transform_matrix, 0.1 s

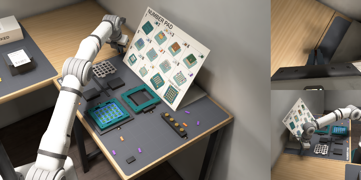R 556 612 26, 26 26 -93, 71 -70 0, 7. Camera 134 -634 985, 27 67 -69, 93 -38 0
matrix: 0.653 0.713 0.255 0.556 0.666 -0.701 0.256 0.612 0.361 0.003 -0.932 0.026; gripper: 0.007

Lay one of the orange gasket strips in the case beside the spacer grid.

matrix: 0.685 0.672 0.283 0.550 0.622 -0.741 0.254 0.600 0.380 0.002 -0.925 0.056; gripper: 0.000
